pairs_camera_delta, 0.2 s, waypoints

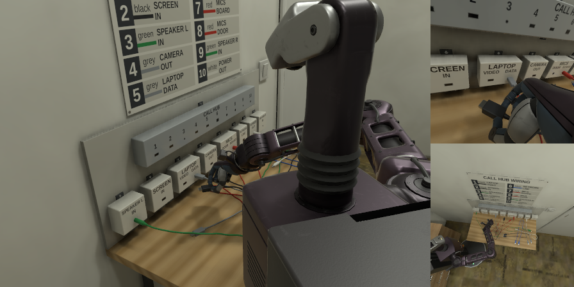R -11 129 910, -43 88 21, -30 -36 88, 8, tips 16 24 91, 15 53 92, 5 38 53, -8 35 48, -18 35 43. Base. Camera 1422, -5 -92 -40

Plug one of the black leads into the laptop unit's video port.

position x=+0 y=+1 z=+0 rotation rx=+0.4 ry=+0.5 rz=+0.0 grip=-8 thumb thumb_x=+2 thumb_y=+23 thumb_z=-15 index index_x=+5 index_y=-23 index_z=-17 middle middle_x=+0 middle_y=+0 middle_z=+0 ring ring_x=-1 ring_y=+1 ring_z=-1 little little_x=+0 little_y=-1 little_z=+0 | base forward=+0 left=+0 turn_left=+0.0
